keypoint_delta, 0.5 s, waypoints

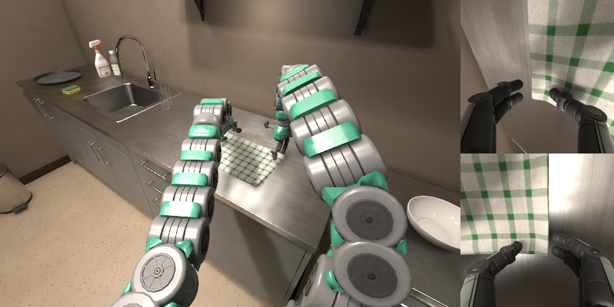R 209 566 709, 0 100 0, 57 0 82, 46, tips 0 -33 145, 12 31 146, -12 31 146. L -8 561 858, 14 80 58, -53 56 -64, 41, tips 0 28 144, 12 -30 147, -12 -31 147. Camera 593, 0 63 78, 100 0 0

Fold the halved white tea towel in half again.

R501499501497501498502501505t500498500i500502500m500502500 L501501501491510490508492511t500514502i500498500m500498500
